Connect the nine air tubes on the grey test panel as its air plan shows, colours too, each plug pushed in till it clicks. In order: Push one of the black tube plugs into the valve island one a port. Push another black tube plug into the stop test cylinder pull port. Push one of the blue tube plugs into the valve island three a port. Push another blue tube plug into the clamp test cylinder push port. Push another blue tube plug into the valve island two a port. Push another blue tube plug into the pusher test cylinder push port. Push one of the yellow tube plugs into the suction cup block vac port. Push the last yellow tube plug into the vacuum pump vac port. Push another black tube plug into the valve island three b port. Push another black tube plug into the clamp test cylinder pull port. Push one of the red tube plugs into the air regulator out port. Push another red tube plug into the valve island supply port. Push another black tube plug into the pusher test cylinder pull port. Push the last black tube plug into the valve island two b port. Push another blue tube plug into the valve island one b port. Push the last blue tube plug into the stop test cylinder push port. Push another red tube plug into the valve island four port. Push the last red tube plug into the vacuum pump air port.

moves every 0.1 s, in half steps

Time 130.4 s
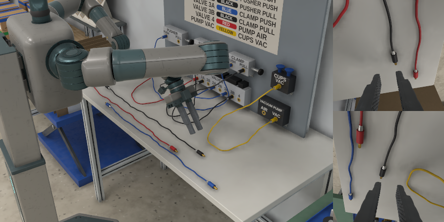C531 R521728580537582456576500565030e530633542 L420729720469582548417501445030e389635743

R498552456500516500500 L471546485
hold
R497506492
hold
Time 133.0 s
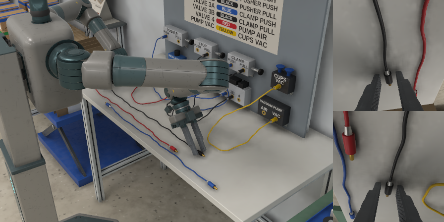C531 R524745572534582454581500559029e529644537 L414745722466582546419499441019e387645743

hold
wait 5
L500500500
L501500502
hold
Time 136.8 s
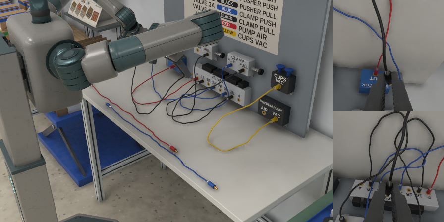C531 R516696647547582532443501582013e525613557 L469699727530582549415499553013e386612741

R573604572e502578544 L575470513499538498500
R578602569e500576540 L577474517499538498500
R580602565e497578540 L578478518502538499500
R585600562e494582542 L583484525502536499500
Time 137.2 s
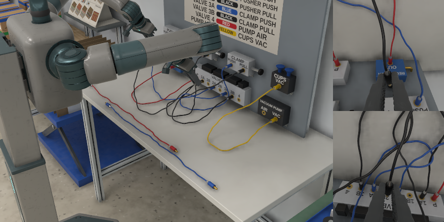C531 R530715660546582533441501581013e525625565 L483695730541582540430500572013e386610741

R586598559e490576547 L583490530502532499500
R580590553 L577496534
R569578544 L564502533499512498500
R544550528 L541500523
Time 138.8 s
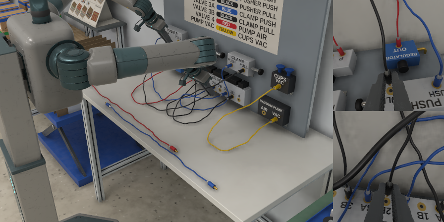C531 R546733672547582534441500581013e523639573 L499694737547582533442500581013e391611740

hold
R510498505499500503500 L509496503
R521498515 L518496510500498500500
R526498519 L526496514
R526498519 L526496514
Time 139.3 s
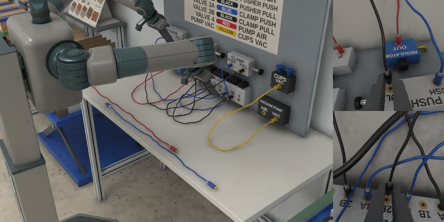C531 R548733674546583533441500581013e522639575 L501694738546582533441500581013e393611739

R524498515 L523496514
R521496515 L520496513
R527496520 L525496517
R534496523 L532496520
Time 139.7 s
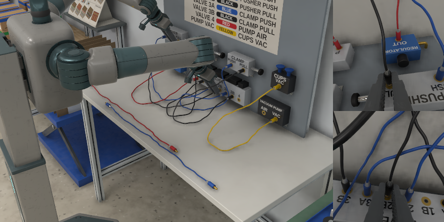C531 R552733676545583533441500581013e521640577 L504694741546582533441500581013e395611738

R534496523 L532496520
hold
R510498505 L513498506
R498498497 L497498495
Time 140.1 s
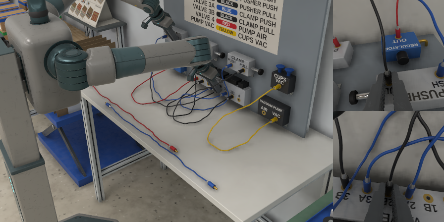C531 R554733678544584532441500581013e520641580 L507694742545583533441500581013e398612737

R496498493 L496498493
hold
hold
hold
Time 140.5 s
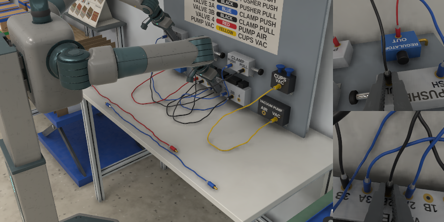C531 R554733678546582533441500581013e521640578 L507694742546582534441500581013e397612738

hold
hold
hold
L496496493
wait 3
L498496497500500500500
hold
hold
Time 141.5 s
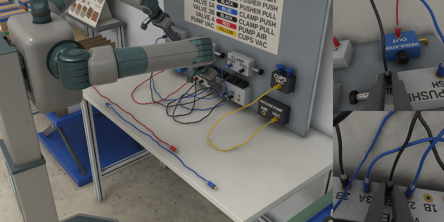C531 R554733678546582534441500581013e521640578 L507694742546582534441500581013e396612738

hold
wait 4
R497498495498500501512 L498496497500500500512
hold
hold
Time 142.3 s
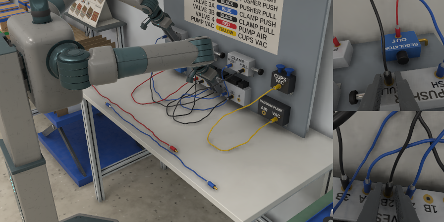C531 R554733678545583533441500581025e521640578 L507694742546582533441500581025e396612738

R499496498
R495492496 L497496495
R476472482 L484480482501500502500
R457446466502500499505 L467464467
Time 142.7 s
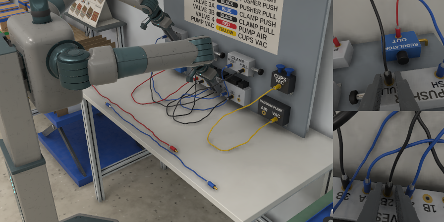C531 R553732677545583533441500581025e521639577 L506694742546582533441500581025e396611738

R437422450 L455448448
R425408439 L446450435500496500505
R422400434 L443474430500486500500
R422398431498500501500 L441504434500474500500
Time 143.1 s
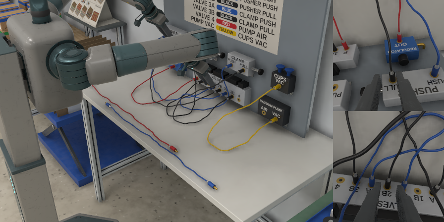C531 R542719669546582534441500581030e524629569 L498686733546582535439500579030e391607739

R428396430 L439528439501466502500e530498490
R436394427 L440536444501462502500e538504489
R452390422 L438536445501462502500e543504486
R475394416498504501500 L435534444500462500500e543508486
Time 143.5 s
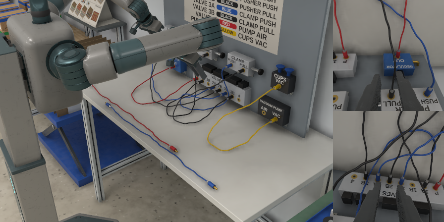C531 R532702658546582534441500581030e526616559 L489692724538582543425500566030e395607737

R522412417498516501500 L434534445500462500500
R562440415498528501500 L432534446500460500500
R579476401498540501500e505484437 L435536447498460501500
R570504383500546500500e507498434 L436538449499460503500
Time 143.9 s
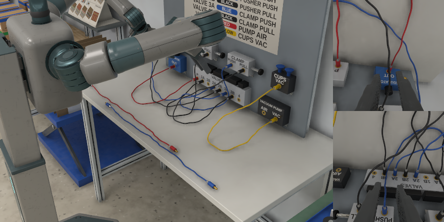C531 R536691647549582530448500586030e526609548 L479697717529582549414500551030e402609735

R549524366500548500500 L435536447499460503500
R527532357500550500500 L432534446501460502500
R510540353499550498500 L429534446500460500500
R498542354499550498500 L432534446500462500500
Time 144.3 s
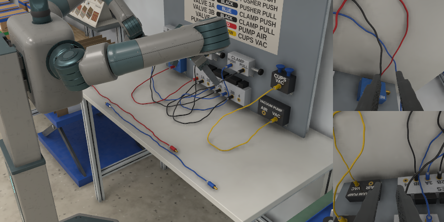C531 R544695623555582514476499597030e527611536 L468703707516582555404500528030e411613732

R491546356499550498500 L430536447500462500500
R486546357500550500500e502528444 L433536448501462502500e553534475
R482546357500550500500 L430536447501460502500e554536473
R477546358498552501500 L432536446501460502500
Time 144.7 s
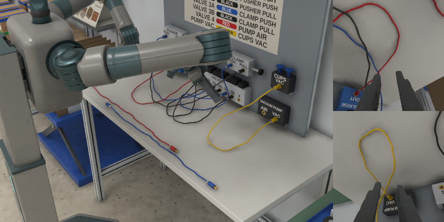C531 R543702603557582501500499600030e528615525 L458709700505582557400500510030e419619729

R474546357498552501500 L431536445500460500500
R473546358497550499500 L431536445500460500500e543544475
R471546359497550499500 L432536446500462500500e548520467
R468548359499550498500 L432536446500460500500e547516465
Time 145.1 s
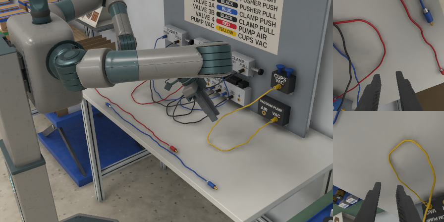C531 R540710580555582485528499596030e527622515 L448715691493582557401500487030e426625724

R468548359500550500500 L431536445500460500500
R468548359500550500500 L431536445498460501500
R469546360498550501500 L431538445498460501500
R466548362498550501500 L432540446498462501500
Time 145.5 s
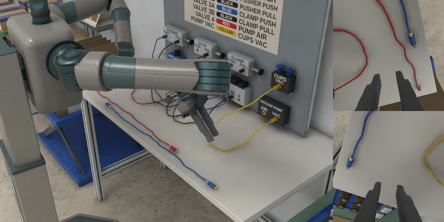C531 R535719554547582469556499583030e524628501 L436722681479582553407500463030e432630720

R465552365497550499500e471534419 L434546450500462500500
R468560373499548498500e471532426 L440552451500462500500
R473568391499542498500 L447558458500468500500
R477570417500532500500 L459558467498476501500
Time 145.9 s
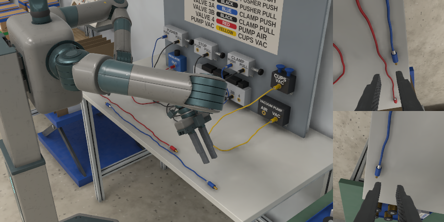C531 R530729533537582457576499565030e519634488 L426730673468582548417500445030e435641717

R485552450 L473542480
hold
R496508493 L493508497500498500500
hold
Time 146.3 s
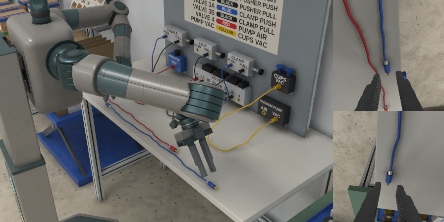C531 R528735527534582454581500559030e517638485 L423735671465582546420499440030e435646717

hold
hold
hold
L497498502
R496496505 L496500505
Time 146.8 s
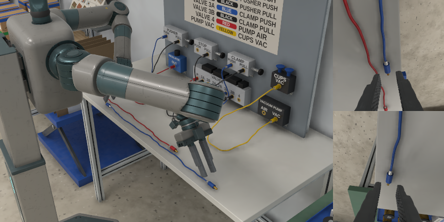C531 R528735527534582454581500559030e517638485 L423735671465582546420499440030e435647717

L497500507
hold
hold
hold
hold
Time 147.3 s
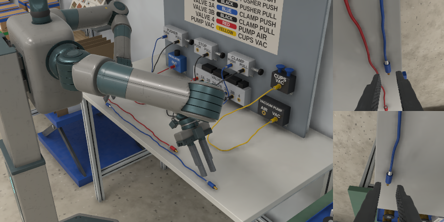C531 R528735527534582454581500559030e517638486 L423735671465582546420499440030e434647717

R503520493 L492522510500502500500
R509542487497500499500e499532503 L488544518501504497500
R510556482e497540499 L484558522
R509552485e495542496 L484552520
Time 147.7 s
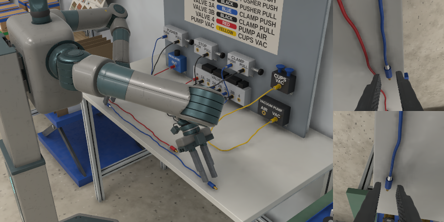C531 R529741526534582453581500559030e517641486 L422741673466582547419500441030e433650718

R505534490e495528496 L489536512
R501518494502500499500e497514499
hold
hold
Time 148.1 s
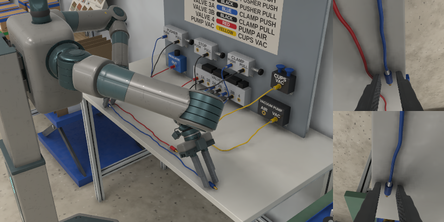C531 R530745524534582453581500559030e516644485 L421745675467582547419500441030e431653718

hold
L498500501
R498498501500500500470 L498500501500500500470
hold
hold
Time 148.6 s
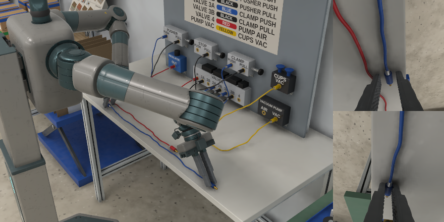C531 R530745524534582453581500559014e516644485 L421745675467582547419500441030e431653718

hold
hold
hold
hold
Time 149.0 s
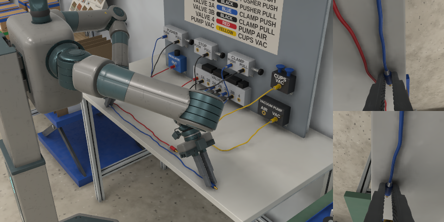C531 R530745524534582453581500559014e516644485 L421745675467582547419500441013e431653718

hold
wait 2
R499468517 L507480500
R503438534500498500500 L518462503
R505406559500492500500 L532442505500508500500e514442500
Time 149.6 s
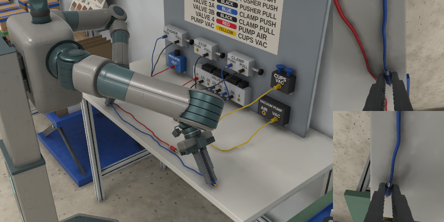C531 R531742526534582454581500559014e517643485 L422743675467582547419500442013e432651719

R504394576500482500500 L541434512500516500500
R502392592499472498500 L546434516500524500500
R498396601499464498500 L546440520500530500500
R494402609499458498500e530448573 L546446523500532500500
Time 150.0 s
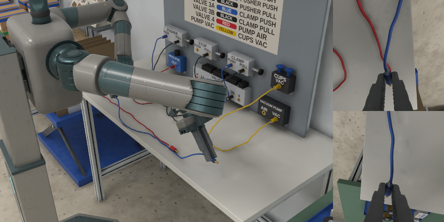C531 R532726540540582459573500569014e520636491 L429733677472582550413500451013e434641718

R488408615500456500500e530442583 L545450526500534500500
R484412620500456500500e529444589 L547452529500534500500
R483416621498456501500 L547454532500534500500
R484416622500456500500 L548456533502534499500
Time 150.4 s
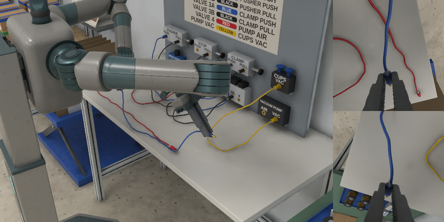C531 R530711558549582469554500584014e525627504 L437725681482582554405500468013e434632719

R482418623500456500500 L548458533502534499500
R479420626500456500500 L548458533502534499500
R477422627500456500500e508442590 L549458532500534500500
R474428629500456500500e503440593 L549458532500534500500
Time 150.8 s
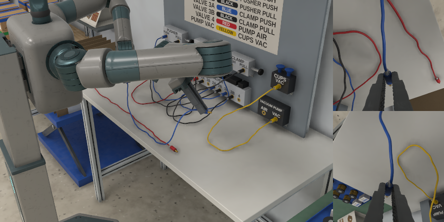C531 R528700576554582480534500594014e527619519 L444720686491582557401500484013e431624720

R470434631500456500500 L549460532500534500500
R465440634500456500500 L551460531500536500500
R461446635500454500500 L552458529502536499500
R457456637502454499500 L552458529502534499500
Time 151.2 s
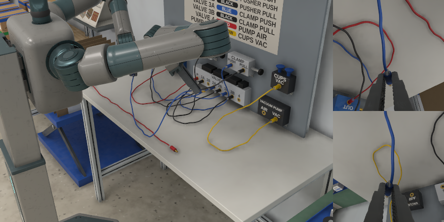C531 R523689600557582495507501600014e527610534 L454713692503582557400500506013e426617723

R450466637502454499500 L552458526501534497500
R446478637502456499500e487482599 L551458524499534498500e464456514
R440488636503456501500 L553456523499534498500
R437502636501456502500 L555456522500534500500
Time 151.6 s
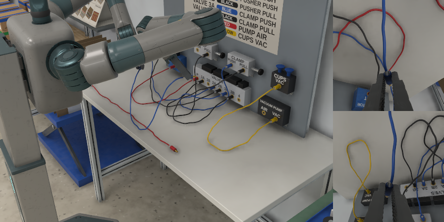C531 R515685622557582510483501598014e525607550 L463706696514582555403500525013e421610725

R436514634501454502500 L555456519500534500500
R445530633500454500500 L557456518500534500500
R459544631502454499500 L556456516500536500500
R478558628503456501500 L555458515502536499500
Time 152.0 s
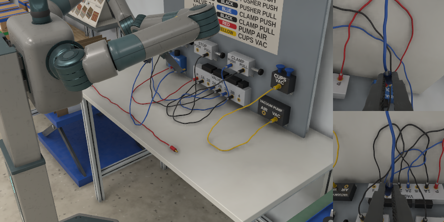C531 R506688644553582523459501591014e522610566 L472699699524582552410500543013e415604727

R498570623503460501500e496558550 L556458514501536497500
R520578613503470501500e494564549 L556458514499534498500
R536586603e493564548 L556458514499534498500
R549590595502490499500e492572546 L557460515500534500500
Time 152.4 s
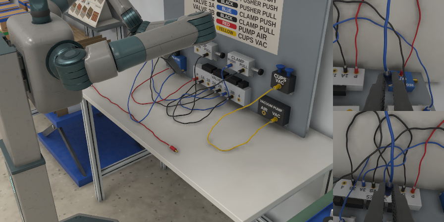C531 R507700663547582532443500582014e521619575 L481693702534582546420500560013e409601729

R561592587e489576545 L557464515502534499500
R569594577e488580541 L561468518502534499500
R576594570e486578538 L563472521502534499500
R580596565e483574537 L568480528500530500500
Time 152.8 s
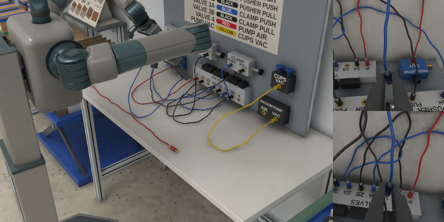C531 R517715678546582533441501581014e519630582 L491688705542582539432500574013e405599731

R582594561e481574536 L569484534499526498500
R578584554e480570532 L565492534
R568572542 L554498532
R547548525 L535500521
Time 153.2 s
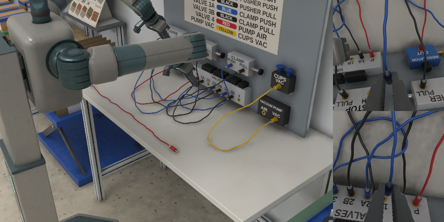C531 R530730688546582533441500581014e516641588 L502687711546582533441501581013e404600731

R525526510
hold
hold
R501498494
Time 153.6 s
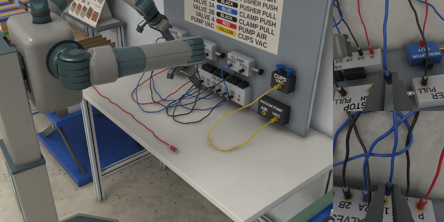C531 R533733689547582534441500581014e515644589 L504687712547582533441501581013e405600731

hold
hold
hold
R501498494 L501496494
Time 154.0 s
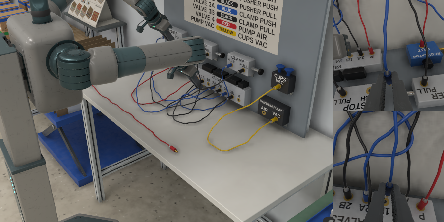C531 R533733689547582534441500581014e515644589 L504687713547582533441501581013e405600731

R502498492 L502496492
hold
hold
hold
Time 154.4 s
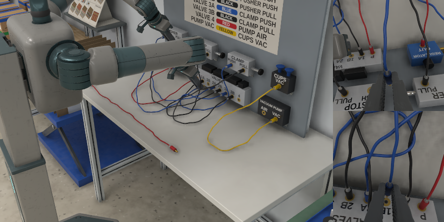C531 R533733689547582534441500581014e515644589 L504687712547582533441501581013e405600731

hold
R510498508
R520498516
R527498520
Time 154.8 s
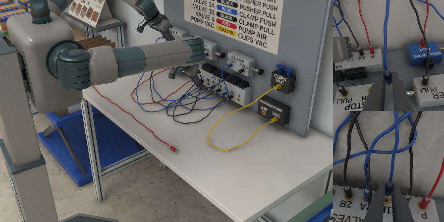C531 R535733690547582534441500581014e515644590 L504687712547582533441501581013e405600731

R525498517
R523498514
R521496515
R529496519
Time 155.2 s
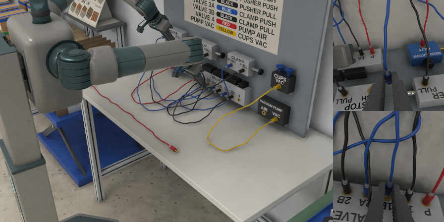C531 R539733693547582533441500581014e514645591 L504687712547582533441501581013e405600731

R537496524
R534498523
hold
R509498503
